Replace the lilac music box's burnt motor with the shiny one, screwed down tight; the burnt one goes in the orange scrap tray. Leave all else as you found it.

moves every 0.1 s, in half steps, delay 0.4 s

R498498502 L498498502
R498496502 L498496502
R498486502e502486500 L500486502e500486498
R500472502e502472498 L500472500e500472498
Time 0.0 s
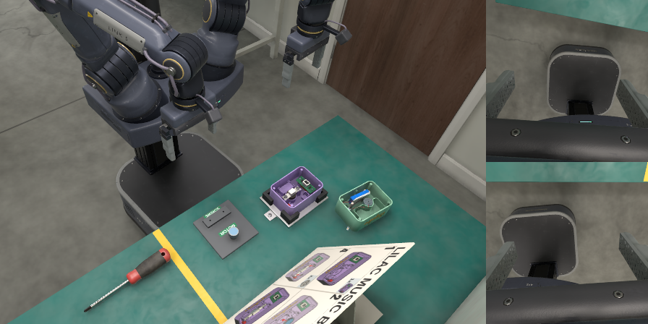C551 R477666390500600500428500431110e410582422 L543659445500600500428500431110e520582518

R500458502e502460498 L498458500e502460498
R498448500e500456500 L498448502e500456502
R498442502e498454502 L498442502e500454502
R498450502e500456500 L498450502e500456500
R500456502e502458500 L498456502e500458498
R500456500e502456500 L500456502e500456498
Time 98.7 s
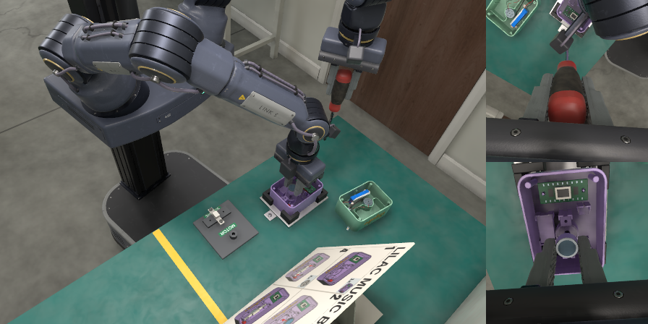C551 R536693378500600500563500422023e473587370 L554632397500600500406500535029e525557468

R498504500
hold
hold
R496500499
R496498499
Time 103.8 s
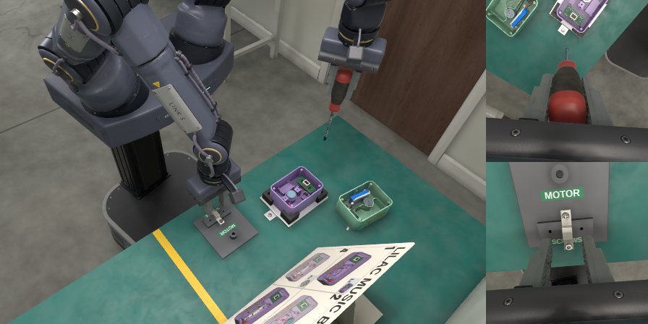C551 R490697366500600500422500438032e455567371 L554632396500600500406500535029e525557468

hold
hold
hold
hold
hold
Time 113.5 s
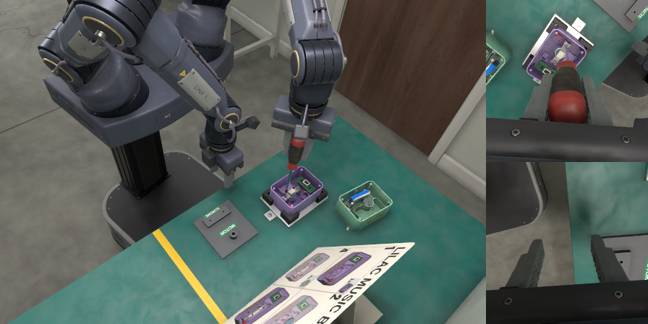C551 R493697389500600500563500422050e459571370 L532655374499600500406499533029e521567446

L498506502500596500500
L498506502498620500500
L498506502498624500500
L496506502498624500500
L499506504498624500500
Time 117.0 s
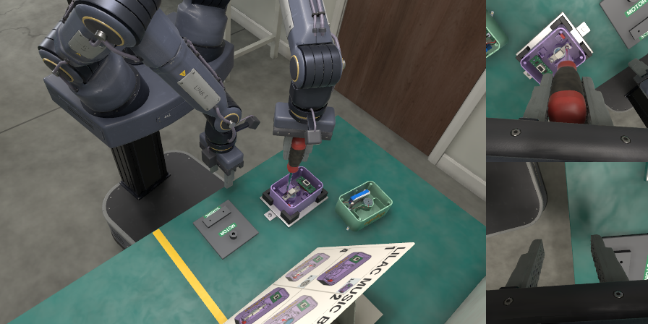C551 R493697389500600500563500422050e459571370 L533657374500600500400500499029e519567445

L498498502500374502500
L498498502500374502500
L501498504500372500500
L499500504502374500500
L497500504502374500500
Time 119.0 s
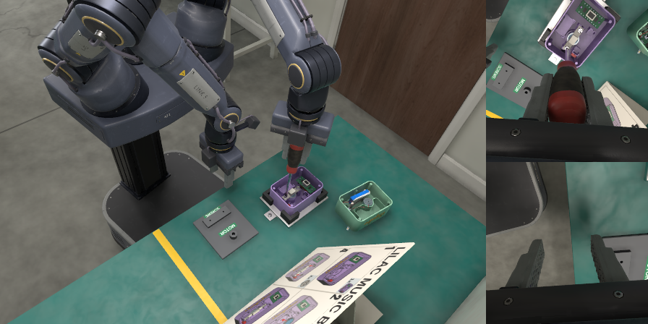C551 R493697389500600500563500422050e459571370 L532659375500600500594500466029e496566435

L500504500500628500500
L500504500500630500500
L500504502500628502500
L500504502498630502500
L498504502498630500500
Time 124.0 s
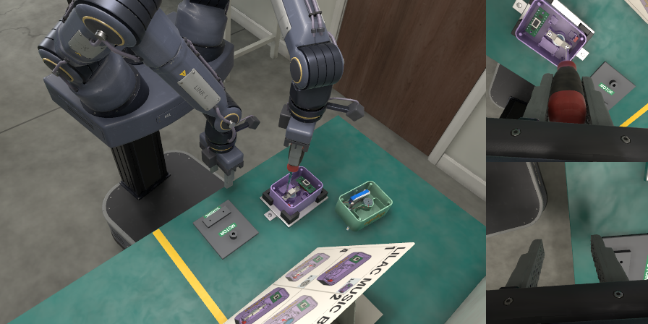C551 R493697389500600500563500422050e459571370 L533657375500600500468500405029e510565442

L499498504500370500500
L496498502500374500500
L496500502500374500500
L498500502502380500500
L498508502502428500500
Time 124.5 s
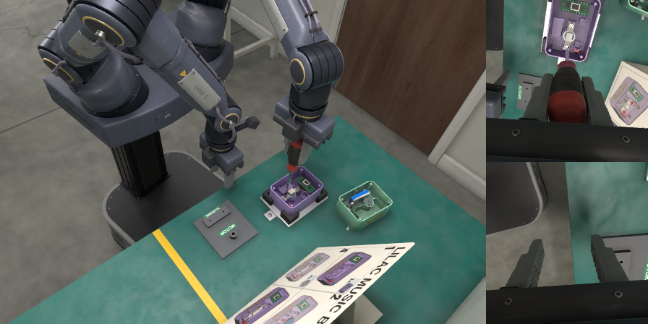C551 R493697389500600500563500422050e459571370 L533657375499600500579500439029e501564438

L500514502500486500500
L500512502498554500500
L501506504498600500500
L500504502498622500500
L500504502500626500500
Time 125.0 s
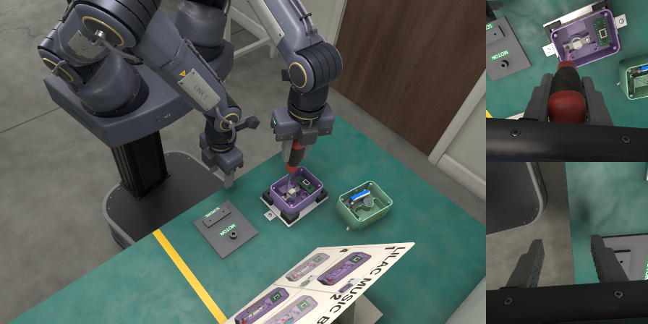C551 R493697389500600500563500422050e459571370 L532659375500600500598500521029e492566434

L500504502500630500500
L500504502498632500500
L502504502498630502500
L502504502500632500500
L500504500500630500500
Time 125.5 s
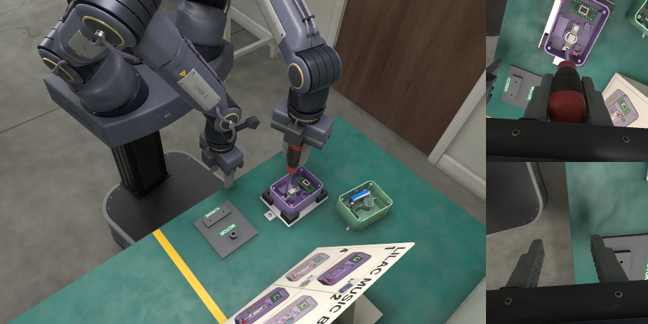C551 R493697389500600500563500422050e459571370 L532659375500600500577500437029e499565437

L500504502500630500500
L500504502498630500500
L500504502498632500500
L498504500500630500500
L498504500500630500500
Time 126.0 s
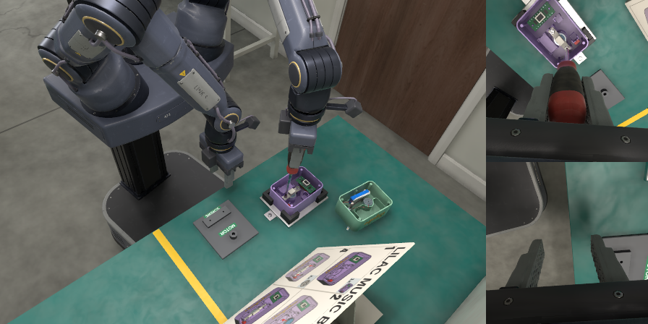C551 R493697389500600500563500422050e459571370 L533659375500600500476500403029e509565441

L498504500498632500500
L498504502498630500500
L498504502498628500500
L498504502498630500500
L498504502498630500500
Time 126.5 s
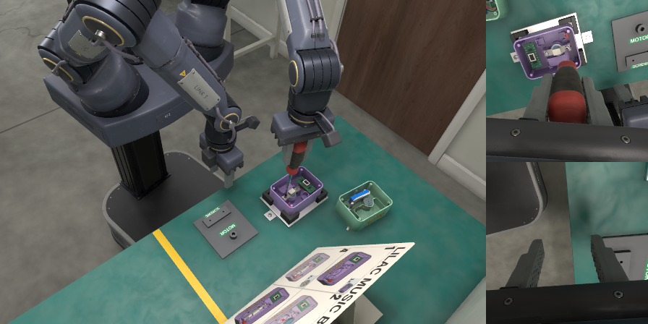C551 R493697389500600500563500422050e459571370 L532659374500600500402500480029e518567444

L498504502498630500500
L498504502498630500500
L498504502498630500500
L498504502498630500500
L499504504498628500500
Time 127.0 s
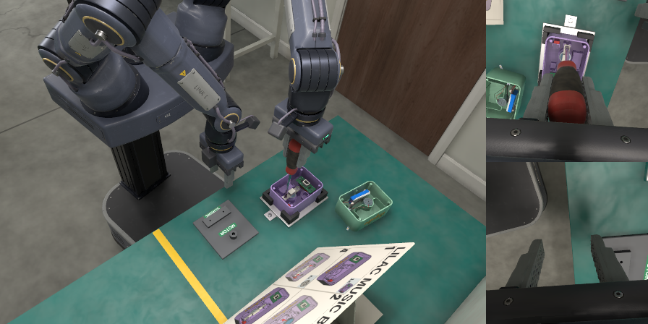C551 R493697389500600500563500422050e459571370 L532659375500600500439500579029e526570447

L499504504498630500500
L501504504498628500500
L500504502500632500500
L500504502500624500500
L500504502500580500500
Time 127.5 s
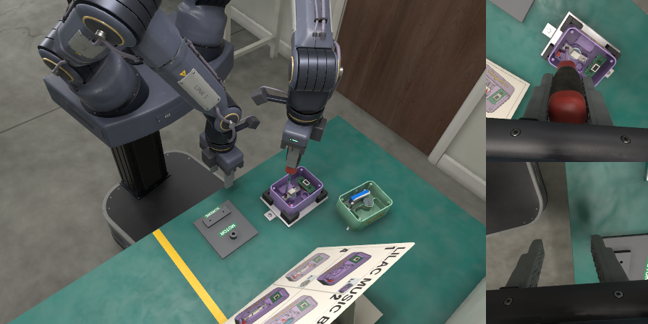C551 R493697389500600500563500422050e459571370 L532659375500600500545500589029e533575449

L500504502498534502500
hold
hold
L498494502500494500500
L498486502500480500500
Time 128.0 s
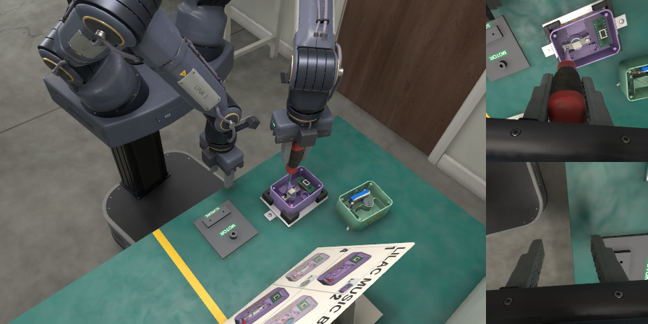C551 R493697389500600500563500422050e459571370 L532659375500600500598500521029e538579450

L498484500500440500500
L498490500500400500500
L496494501500376500500
L498496500500374500500
L498498500500372500500e479486493
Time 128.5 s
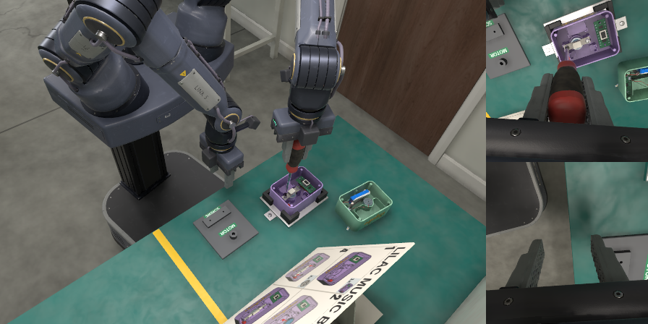C551 R493697389500600500563500422050e459571370 L532658375499600500596501528029e538579451

L500498500502374500500
L498498500502372500500
L500498500500372500500
L500498502500374500500
L500498502500372500500
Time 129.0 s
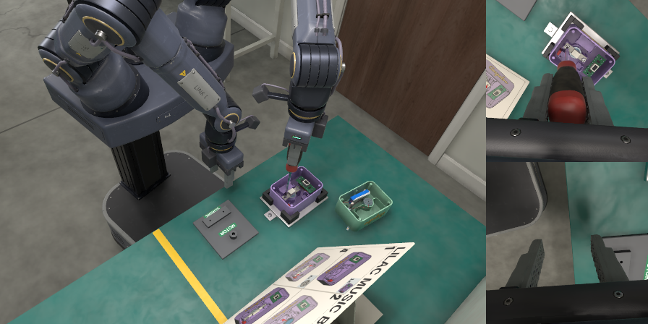C551 R493697389500600500563500422050e459571370 L532658375499600500522501598029e532574450

L498498500502372500500
L500498502502374500500
L500498502500372500500
L500498502500372500500
L499498504500374500500
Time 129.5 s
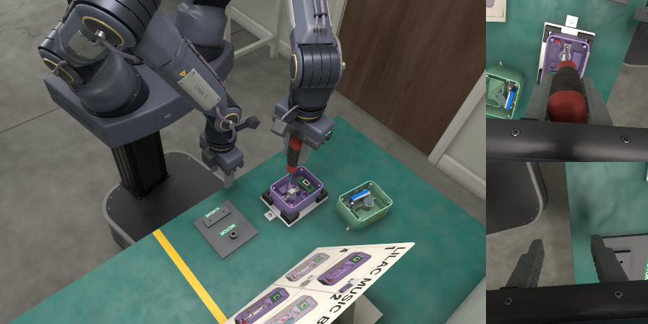C551 R493697389500600500563500422050e458571370 L532658375500600500421500562029e525570448

L500498502500374500500
L500498502500372500500
L500498502500374500500
L499498504500372500500
L499498504500374500500
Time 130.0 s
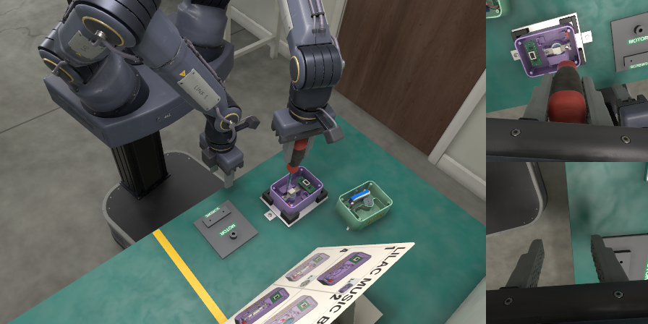C551 R493697389500600500563500422050e458571370 L533658375500600500410500456029e517566445

L499500504500374500500
L499500504500374500500
L499500504500372500500
L498498502500372500500
L498498502500372500500
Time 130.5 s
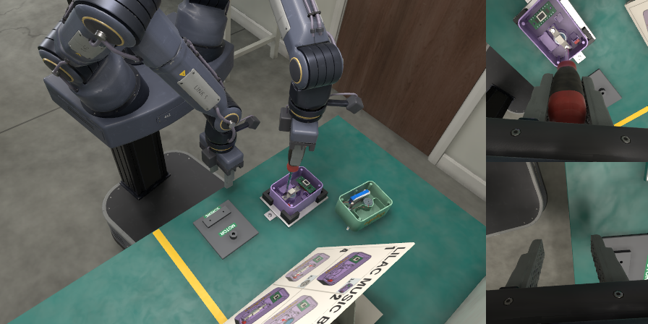C551 R493697389500600500563500422050e458571370 L533658375500600500501500400029e508564442

L496498502500374500500
L496498502500374500500
L498500502500380500500
L498508502500426500500
L498514502500488500500
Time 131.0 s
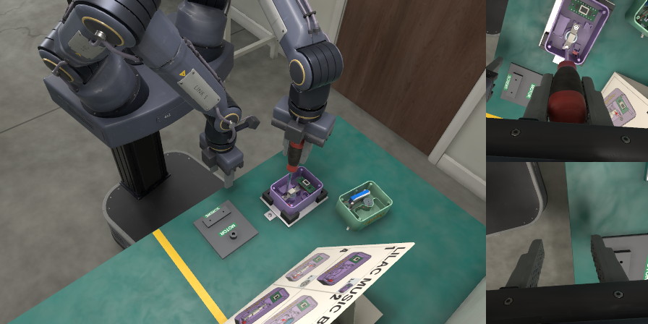C551 R493697389500600500563500422050e458571370 L533658375500600500585500448029e499565438

L500512502500552500500
L500506502500600500500
L500504502498622500500
L502504502498628500500
L502504502500632502500
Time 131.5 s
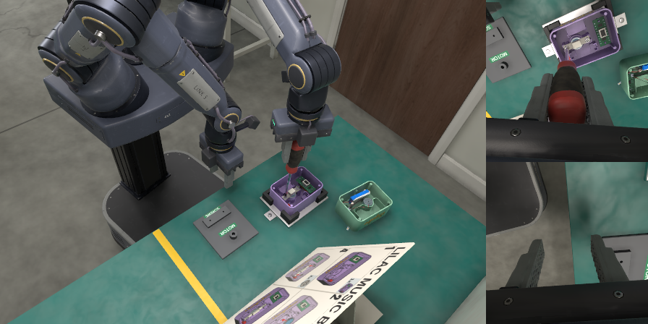C551 R493697389500600500563500422050e458571370 L532659375500600500599500515029e493567434

L502504502500630502500
L500504502498630500500
L500504502498630500500
L500504502498628500500
L500504500500628500500
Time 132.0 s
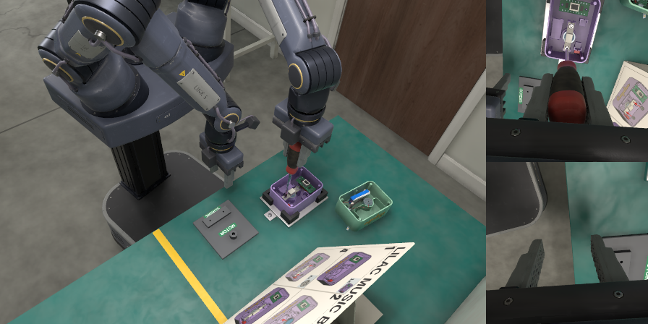C551 R493697389500600500563500422050e459571370 L533660375500600500561500421029e501565438

L500504500500628500500
L500504500500628500500
L500504502498630502500
L498504502498630500500
L498504502498630500500
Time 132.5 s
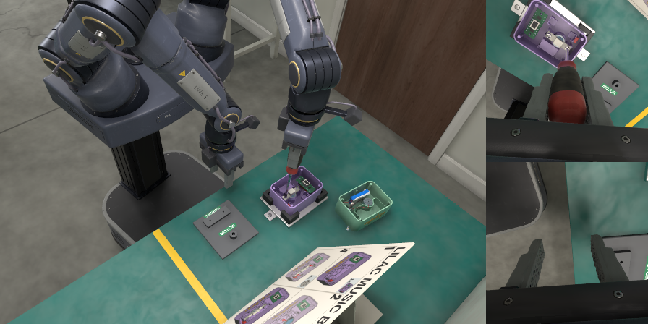C551 R493697389500600500563500422050e459571370 L533660375500600500455500411029e511566442

L498504502498632500500
L498504502500630500500
L498504502500630500500
L498504502500628500500
L498504502498628500500
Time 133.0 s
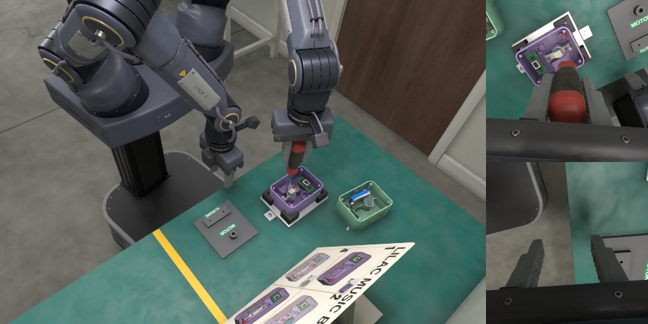C551 R493697389500600500563500422050e459571370 L532660375500600500400500502029e520568445

L499504504498628500500
L499504504498628500500
L500504502500630500500
L500504502500628500500
L501504504500630500500
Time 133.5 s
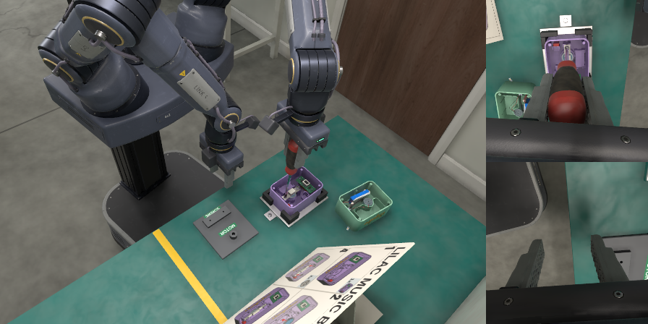C551 R493697389500600500563500422050e458571370 L532660375500600500459500591029e527572447

L501504504498632500500
L501504504498630500500
L500504502500620500500
L500504502500578500500
L500504502500534500500
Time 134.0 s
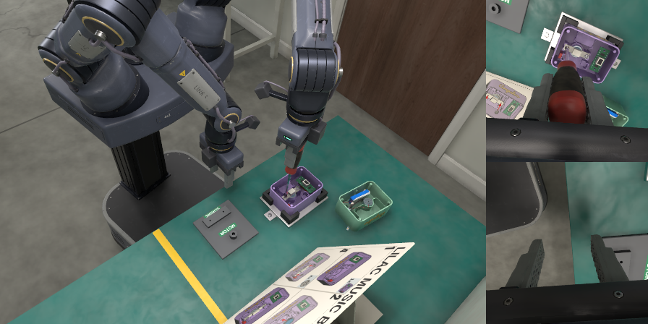C551 R493697389500600500563500422050e458571370 L532660375500600500555500583029e534576449

hold
hold
L498494502500494500500
L498486502500478500500
L498484502500438500500e494492501
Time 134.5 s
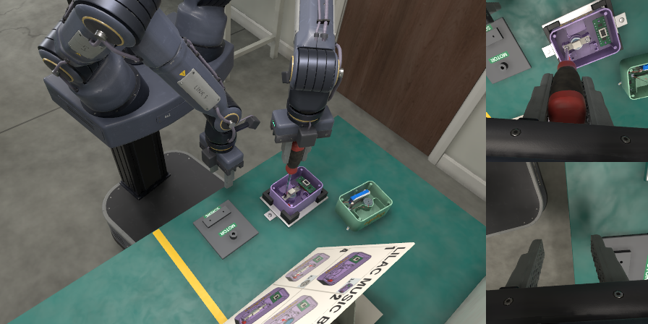C551 R493697389500600500563500422050e458571370 L532660375500600500598500518029e538580450

L498490500500400500500
L500496500500380500500
L498496500500372500500
L498496500500372500500
L498498500500374500500
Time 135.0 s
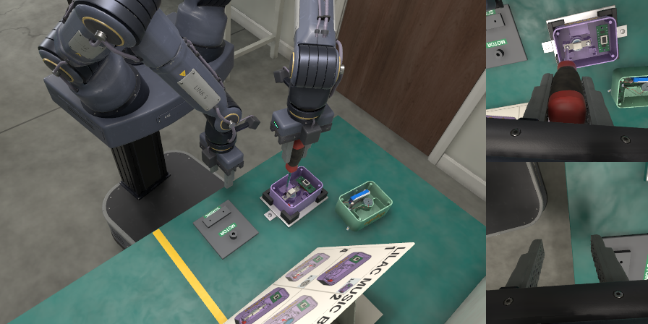C551 R493697389500600500563500422050e458571370 L532658375500600500589500545029e538579451

L500498500500372500500
L500498500500374500500
L500498500502374500500
L500498500502374500500
L500498502500372500500
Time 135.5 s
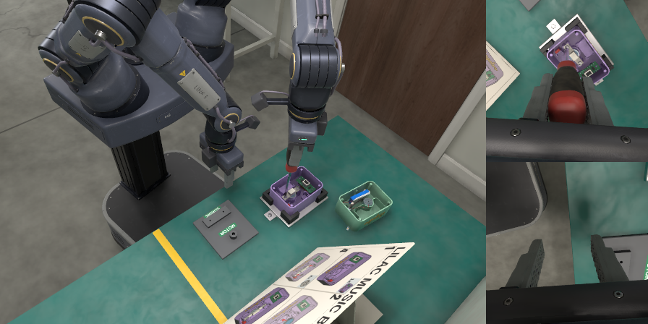C551 R493697389500600500563500422050e458571370 L532658375499600500499500600029e532574449

L500498502500374500500
L501498504500372500500
L500498502500374500500
L499498504500372500500
L498498502500372500500
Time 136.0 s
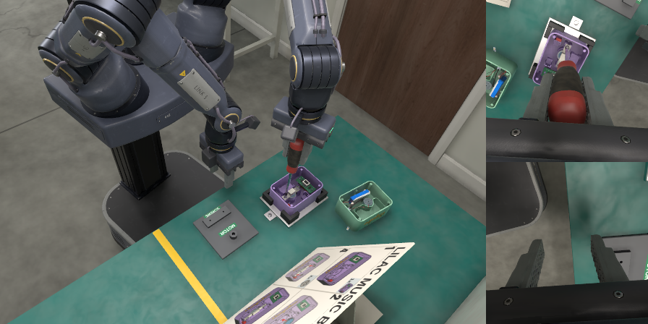C551 R493697389500600500563500422050e458571370 L532658375500600500409500542029e524569447

L500498502500372500500
L500500502500372502500
L501498504500372502500
L499498504502372500500
L499498504502374500500
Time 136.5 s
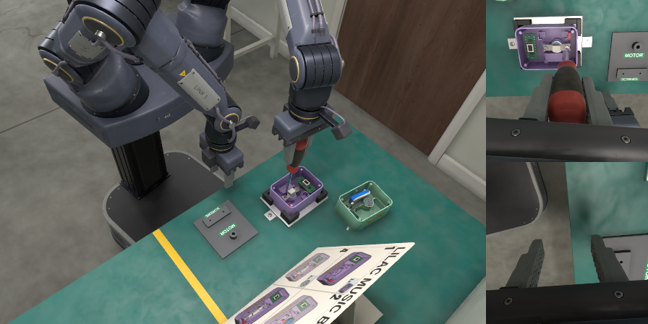C551 R493697389500600500563500422050e458571370 L533658375500600499416500446029e516566445

L498500502500374500500
L498498502500372500500
L496498502500372500500
L498498502500372500500
L499500504500374500500
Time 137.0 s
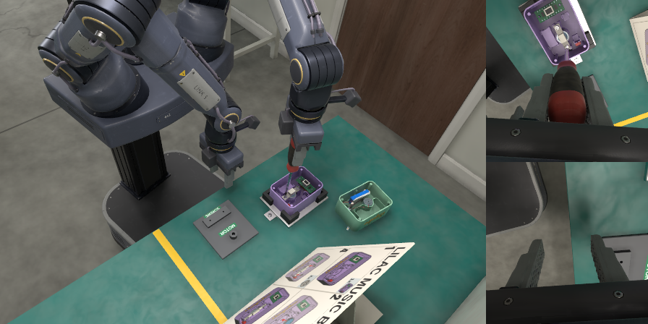C551 R493697389500600500563500422050e458571370 L533658375499600500511500401029e507565441

L498498502502374500500
L496498502502382500500
L496508502500430500500
L498516502500478498500
L501512504
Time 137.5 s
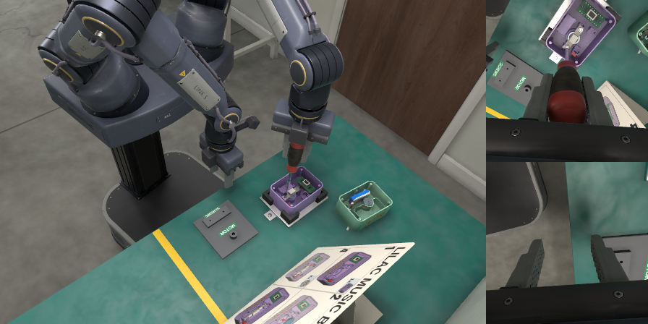C551 R493697389500600500563500422050e458571370 L533658375499600499595501467029e498565437

hold
hold
hold
L502510504500548500500
L502510504500596500500
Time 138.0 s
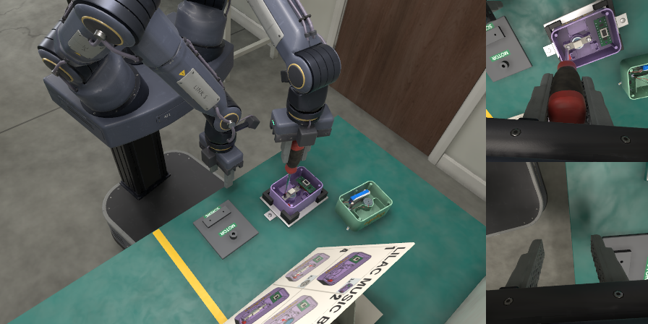C551 R493697389500600500563500422050e459571370 L532659375500600500598500520029e493566434

L502510504500622500500
L502510504498622498500
L502510502498622498500
L500504502500624500500
L500504502500626500500
L500504502498624502500
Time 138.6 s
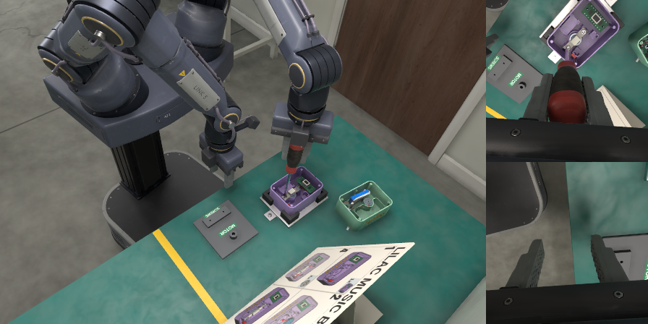C551 R493697389500600500563500422050e459571370 L532659375499600500595501468029e498566436

L500504502498624502500
L500504500500624500500
L498504500500624500500
L498504500500624500500
L500504502498624502500
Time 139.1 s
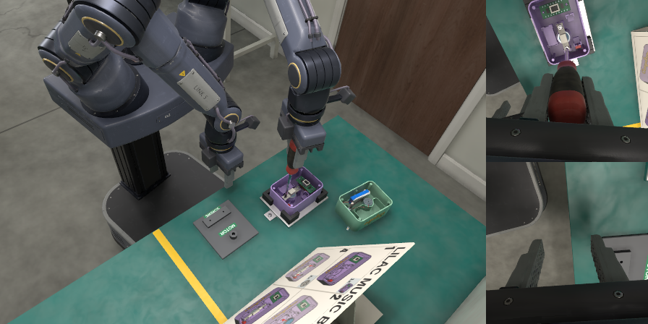C551 R493697389500600500563500422050e458571370 L533660375500600500518500402029e507565440

L500504502498622502500
L498504502498624500500
L496504501498618500500
L498504500500600500500
L498504500500576500500
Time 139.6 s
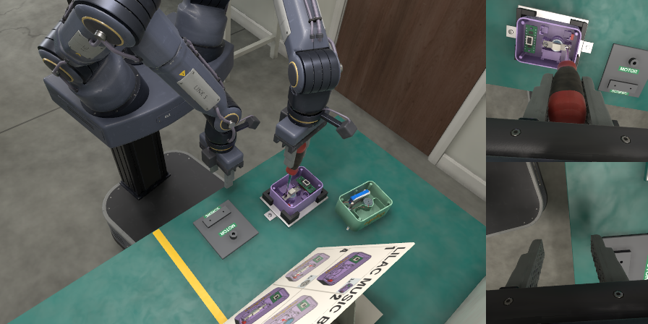C551 R493697389500600500563500422050e458571370 L533660375500600500422500437029e516567443

L498504502498562500500
L498504502498562500500
L500504502498560500500
L500504502500560500500
L498504502498560500500
